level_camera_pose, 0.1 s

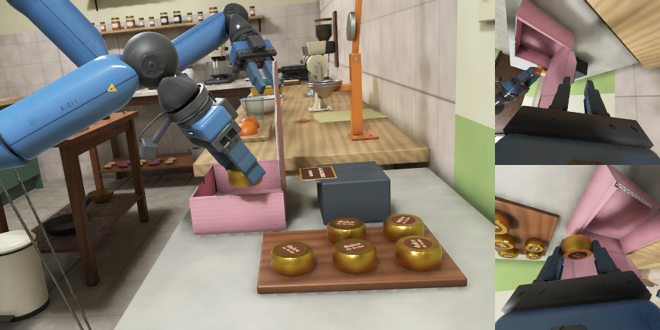R -22 183 696, 50 82 29, -50 0 86, 55. L 40 80 1023, 30 71 -64, 90 0 43, 29. Base. Camera 293, -2 25 97, 100 9 0
R494546424550582529450500586055 L510520506530571436590500543029 B500500500

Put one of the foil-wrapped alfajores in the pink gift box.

R496546435553582521463500593051
